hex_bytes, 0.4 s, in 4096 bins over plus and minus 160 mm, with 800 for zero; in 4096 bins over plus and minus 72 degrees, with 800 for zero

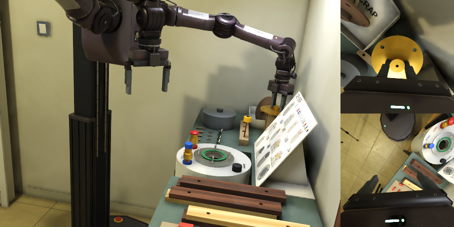R -53 272 1045, 0 100 -1, 88 1 48, 110. L 526 457 1563, 0 100 0, 54 0 -84, 40. Base. Camera 1430, 2 31 95, 100 -6 0

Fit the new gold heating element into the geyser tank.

8008068008008008000007F27F3689800800800FFF800800800
